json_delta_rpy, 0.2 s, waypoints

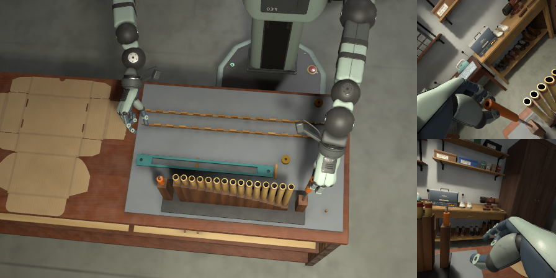R 542 -406 225, 58 44 -68, 76 -59 27, 19, tips 13 17 105, 13 62 105, 5 36 62, -8 34 55. L 699 99 340, 3 -10 -99, -100 1 -3, 9, tips 13 -27 104, 20 -50 106, 6 -48 105, -8 -36 47. Base. Camera 1066 -74 1664, -33 -8 -94, -10 99 -5

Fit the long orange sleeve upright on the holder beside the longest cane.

{"right": {"position": {"x": -0.1, "y": 0.0, "z": 0.1}, "thumb": {"thumb_x": 0.2, "thumb_y": -0.4, "thumb_z": 0.0}, "middle": {"middle_x": 0.0, "middle_y": -0.1, "middle_z": -0.2}, "ring": {"ring_x": 0.0, "ring_y": 0.0, "ring_z": 0.1}}, "left": {"position": {"x": -1.1, "y": 0.1, "z": -23.5}, "grip": 0.00, "thumb": {"thumb_x": 1.8, "thumb_y": -12.7, "thumb_z": -3.8}, "index": {"index_x": -1.4, "index_y": 8.6, "index_z": -3.2}, "middle": {"middle_x": -0.1, "middle_y": 2.8, "middle_z": -1.2}, "ring": {"ring_x": 0.0, "ring_y": 0.6, "ring_z": 0.4}}}
